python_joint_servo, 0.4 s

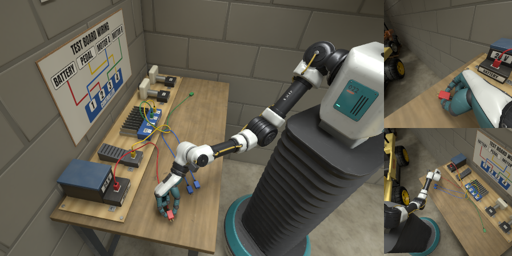R joints 32 -1 66 27 -52 14, 650 -118 42, 13 59 -80, 99 -16 4, 7, tips 16 31 124, 16 62 125, 7 44 65, -10 41 58, -21 41 52. Torso joints 427. Base. Camera 791 203 782, -40 -61 -68, -87 50 6
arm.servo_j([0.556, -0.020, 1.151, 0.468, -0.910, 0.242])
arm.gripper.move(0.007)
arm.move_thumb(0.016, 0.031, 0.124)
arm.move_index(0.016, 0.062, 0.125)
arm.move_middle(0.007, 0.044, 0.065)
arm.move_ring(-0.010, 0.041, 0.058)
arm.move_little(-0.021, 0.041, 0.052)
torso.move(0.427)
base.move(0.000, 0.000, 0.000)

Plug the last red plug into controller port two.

arm.servo_j([0.516, 0.165, 1.393, 0.581, -1.052, -0.038])
arm.gripper.move(0.000)
arm.move_thumb(0.016, 0.037, 0.122)
arm.move_index(0.016, 0.057, 0.123)
arm.move_middle(0.006, 0.045, 0.064)
arm.move_ring(-0.011, 0.042, 0.057)
arm.move_little(-0.021, 0.041, 0.053)
